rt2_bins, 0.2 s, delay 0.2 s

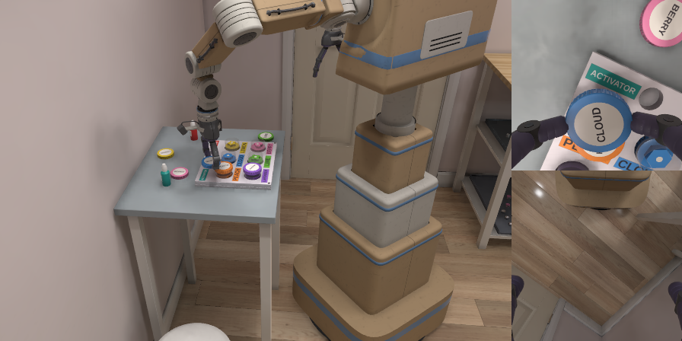R 360 -23 938, -2 0 -100, 0 100 0, 126, tips 0 -74 146, 0 74 147. L 153 598 848, 0 1 -100, 98 -20 0, 48, tips 0 35 135, 0 -30 134. Base. Camera -885 1088 1559, 71 -44 -54, -54 -84 -2

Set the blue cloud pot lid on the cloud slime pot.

0 128 128 128 128 128 128 0 128 128 128 128 128 128 143 105 122 128 129 134 187 128 128 128 128 128 128 128 128 128
